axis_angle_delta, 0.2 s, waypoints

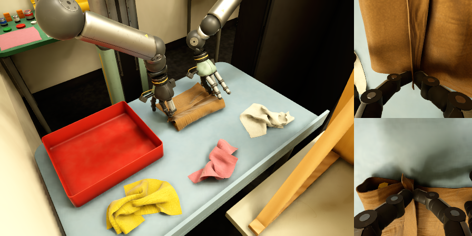R 380 -53 39, 17 8 -98, -98 -2 -18, 0, tips 0 -10 145, 23 78 145, 0 6 147, -23 77 145. L 386 174 41, 44 7 -90, -90 2 -44, 0, tips 0 9 146, 23 -78 145, 0 -6 148, -23 -84 143. Base. Camera 974 -440 714, -58 41 -70, 60 80 -2

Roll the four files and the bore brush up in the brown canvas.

right position: -0.1 -0.1 0.0; rotation: -0.75 0.20 0.63 0.1; thumb: 0.0 1.4 -0.7; index: 0.0 0.2 -0.1; middle: 0.0 -2.2 -1.2; ring: 0.0 0.3 -0.1
left position: 0.0 0.1 0.0; rotation: 0.70 -0.50 0.50 0.1; gripper: 0.0; thumb: 0.0 -1.4 -0.7; index: 0.0 -0.2 -0.1; middle: 0.0 2.2 -1.2; ring: 0.0 -0.6 -0.4
base: 0.0 0.0 0.0
